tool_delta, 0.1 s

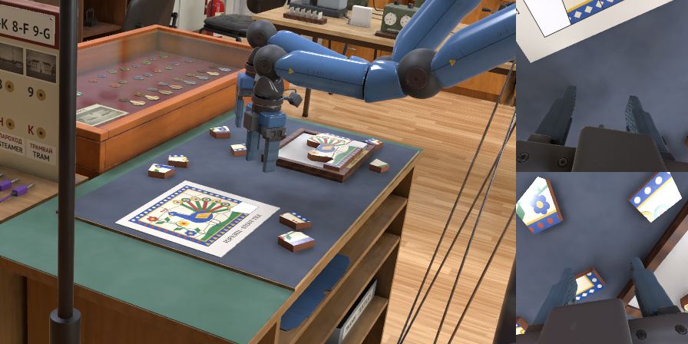R 51 612 1865, 1 100 -1, 98 0 21, 66. L 69 611 1595, 0 100 0, -52 0 85, 61. Base. Camera 687, 4 37 93, 99 -10 0

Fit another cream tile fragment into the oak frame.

R546460504501501476500 L500500500 B500500500
